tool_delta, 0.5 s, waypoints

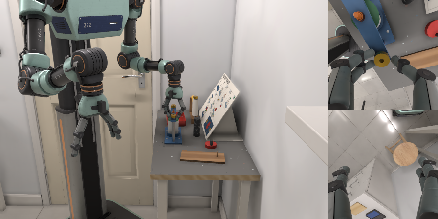R -197 379 772, 0 100 0, 64 0 77, 126, tips 0 -75 146, 12 74 147, -12 74 147. L 47 518 1358, 0 100 0, 87 0 -49, 30, tips 0 24 145, 12 -24 146, -12 -22 146. Base. Camera 672, 0 34 94, 100 0 0

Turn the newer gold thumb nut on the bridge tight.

R500499501 L502499500500500384504t500502501i500500500m500498501 B500500500
